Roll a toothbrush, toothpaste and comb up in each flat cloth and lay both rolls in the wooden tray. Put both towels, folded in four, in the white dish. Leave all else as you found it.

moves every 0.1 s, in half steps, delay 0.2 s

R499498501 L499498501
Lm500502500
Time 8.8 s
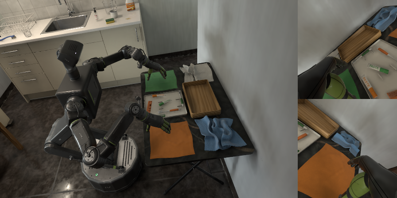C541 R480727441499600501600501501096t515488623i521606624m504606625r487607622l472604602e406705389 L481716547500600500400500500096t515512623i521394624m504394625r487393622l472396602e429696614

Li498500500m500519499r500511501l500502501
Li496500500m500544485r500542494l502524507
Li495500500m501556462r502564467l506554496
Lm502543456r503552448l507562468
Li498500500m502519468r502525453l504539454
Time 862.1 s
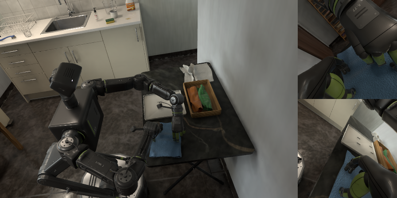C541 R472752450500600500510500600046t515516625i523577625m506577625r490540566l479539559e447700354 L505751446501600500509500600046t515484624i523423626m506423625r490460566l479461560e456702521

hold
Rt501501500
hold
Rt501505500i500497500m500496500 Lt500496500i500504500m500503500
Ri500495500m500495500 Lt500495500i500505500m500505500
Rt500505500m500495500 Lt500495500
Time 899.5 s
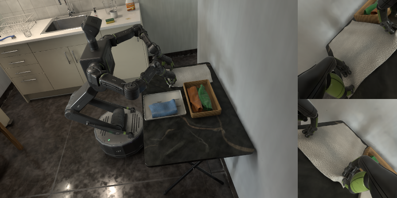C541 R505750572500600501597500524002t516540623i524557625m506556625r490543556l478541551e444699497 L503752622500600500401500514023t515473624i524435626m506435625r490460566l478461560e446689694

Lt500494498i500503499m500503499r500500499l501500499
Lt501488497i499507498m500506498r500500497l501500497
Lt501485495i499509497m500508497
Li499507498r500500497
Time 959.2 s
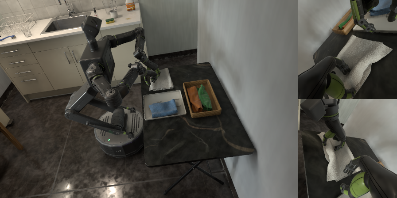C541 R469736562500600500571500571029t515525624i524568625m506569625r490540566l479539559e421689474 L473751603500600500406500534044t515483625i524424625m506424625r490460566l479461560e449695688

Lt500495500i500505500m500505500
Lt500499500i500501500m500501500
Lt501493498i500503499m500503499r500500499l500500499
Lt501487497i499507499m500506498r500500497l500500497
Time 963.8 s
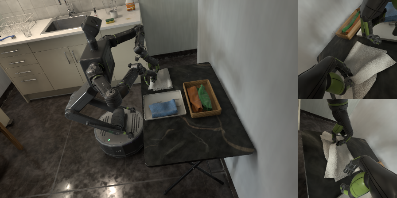C541 R469736562500600500571500571029t515525624i524568625m506569625r490540566l479539559e421689474 L475740602500600500406500534002t516460623i524443625m507443625r490457556l478458550e450688688

L523442497
L525448496500498500500
L528452496500496500500
L528458496
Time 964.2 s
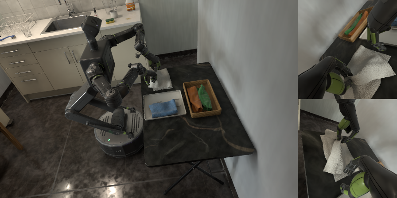C541 R469736562500600500571500571029t515525624i524568625m506569625r490540566l479539559e421689474 L479731601500600500406500533002t516460623i524443625m507443625r490457556l478458550e450683686

L531464496
L534470499499498499500
L537476499499496499500
L541480497500494500500e505486483
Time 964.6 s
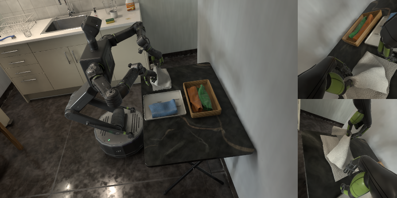C541 R469736562500600500571500571029t515525624i524568625m506569625r490540566l479539559e421689474 L486723600500600501405500532002t516460623i524443625m507443625r490457556l478458550e451679684

L547482497
L551482498500496497500
L554486498500494497500
L552488500
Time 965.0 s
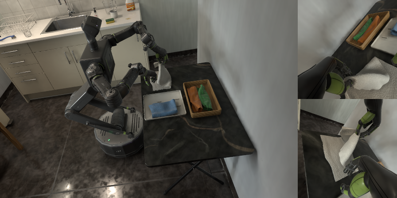C541 R469736562500600500571500571029t515525624i524568625m506569625r490540566l479539559e421689474 L496719599500600501404500528002t516460623i524443625m507443625r490457556l478458550e452677680

L550492500500496500500m499507497
L548494501500494500500
L544498503
L541504503499496499500
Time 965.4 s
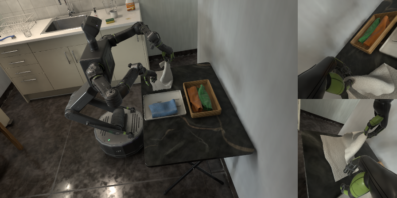C541 R469736562500600500571500571029t515525624i524568625m506569625r490540566l479539559e421689474 L508717598500600501403499525002t516460623i524443625m506443625r490457556l478458550e454678674

L540512502e505504483
L538518503500498497500
L537524502500496497500
L534532502
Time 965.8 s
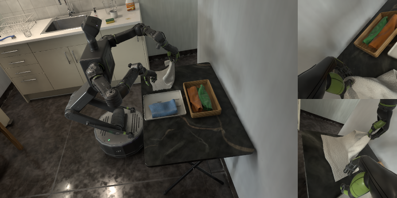C541 R469736562500600500571500571029t515525624i524568625m506569625r490540566l479539559e421689474 L517719598500600500403500523002t515460623i524443625m506443625r490457556l478458550e455679670

L534540502500498500500
L533544503500496500500
L531550502
L531554502500498497500
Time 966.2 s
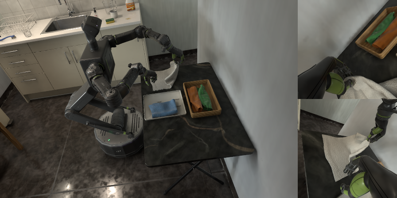C541 R469736562500600500571500571029t515525624i524568625m506569625r490540566l479539559e421689474 L525727598500600501402499520002t515460623i524443625m506443625r490457556l478458550e457684666

L528558502500496497500
L524556504
L513536501
L503510503
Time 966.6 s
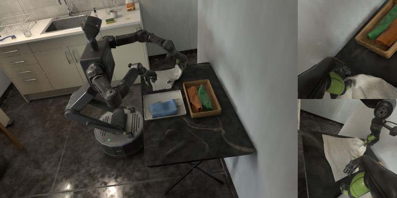C541 R469736562500600500571500571029t515525624i524568625m506569625r490540566l479539559e421689474 L532740598500600501402500518002t515460623i524443625m506443625r490457556l478458550e458692661

hold
hold
hold
L499498501
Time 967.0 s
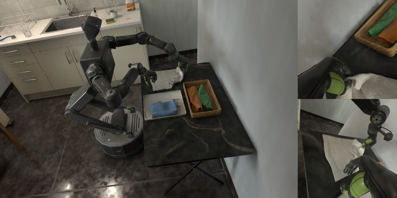C541 R469736562500600500571500571029t515525624i524568625m506569625r490540566l479539559e421689474 L534743599501600501402500518002t515460623i524443625m506443625r490457556l478458550e458693660

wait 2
Rt501502500i500499500 Lt501491497i498505498m500505498r500500501l500500501
Rt501507499i500496499m500497499r500500499l500501499 Lt500500499i499499499m500499499r500501502
Rt500502500i500498500m500499500r499500500l500501500 Lt500510501i500492500m500492500r500501505l501502505
Rt500507499i500496499m500496499r500500498l500500499 Lt500514501i500490500m500490500r500502506l501503508
Rt500497501i500502501m500501501r500500501l500500501 Lt500515502i500490501m500490501r500501504
Lt500507501i500495500m500495500r500500502
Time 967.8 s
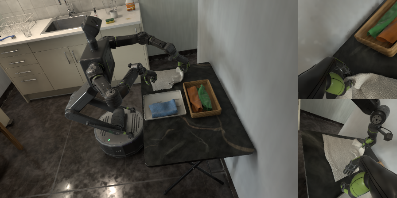C541 R469736562500600500571500571023t515529624i524566625m506567624r490540565l479540559e421689474 L534743599501600501402500517011t515465623i523439625m506439625r490458559l479460553e458693660

Rt500495501l500500501 Li500499500m500499500r500500502
Ri500501500 Ll500500501
Lr500500502
Lr500500502
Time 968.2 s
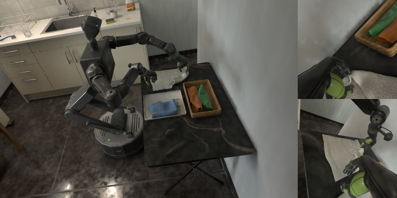C541 R469736562500600500571500571026t515526624i524568626m506568625r490540566l479539560e421689474 L534743599501600501402501517028t515475624i523432625m506432625r490459563l479461559e458693660

hold
Lr500501501
Lr500501501
hold
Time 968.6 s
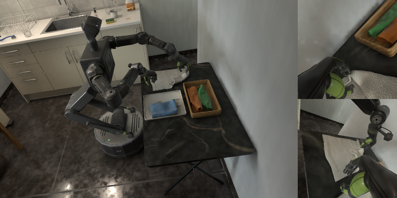C541 R469736562500600500571500571027t515526624i524568626m506568625r490540566l479539560e421689474 L534743599501600501402501517028t515475624i523432625m506432625r490459565l478461560e458693660

L497488503e503488497
L497468503
L494454503
L490452505
